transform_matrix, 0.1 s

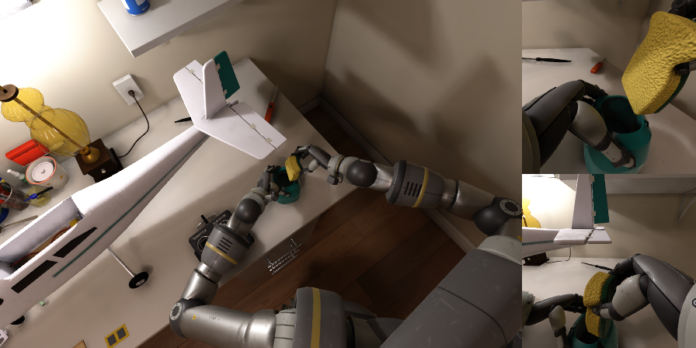R 616 255 185, -18 71 -68, 85 46 26, 32, tips 14 15 105, 18 61 106, 4 59 106, -11 55 103, -24 54 92. L 599 296 77, 37 -66 -66, -87 -49 0, 81, tips 13 15 101, 17 -90 104, 4 -92 104, -11 -86 102, -24 -85 87. Camera 235 238 974, 38 14 -91, 18 -98 -7
right matrix: -0.503 0.846 -0.177 0.616 0.531 0.465 0.709 0.255 0.682 0.263 -0.683 0.185; gripper: 0.032; thumb: 0.014 0.015 0.105; index: 0.018 0.061 0.106; middle: 0.004 0.059 0.106; ring: -0.011 0.055 0.103; little: -0.024 0.054 0.092
left matrix: 0.320 -0.873 0.367 0.599 -0.576 -0.487 -0.657 0.296 0.752 -0.001 -0.659 0.077; gripper: 0.081; thumb: 0.013 0.015 0.101; index: 0.017 -0.090 0.104; middle: 0.004 -0.092 0.104; ring: -0.011 -0.086 0.102; little: -0.024 -0.085 0.087

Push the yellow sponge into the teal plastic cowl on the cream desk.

right matrix: -0.504 0.845 -0.177 0.609 0.531 0.465 0.709 0.270 0.682 0.263 -0.683 0.179; gripper: 0.018; thumb: 0.013 0.022 0.104; index: 0.018 0.056 0.105; middle: 0.004 0.056 0.105; ring: -0.010 0.053 0.102; little: -0.023 0.055 0.092
left matrix: 0.319 -0.874 0.367 0.599 -0.575 -0.487 -0.657 0.296 0.753 -0.001 -0.658 0.077; gripper: 0.078; thumb: 0.009 0.010 0.102; index: 0.016 -0.086 0.105; middle: 0.004 -0.085 0.105; ring: -0.009 -0.083 0.103; little: -0.024 -0.086 0.087
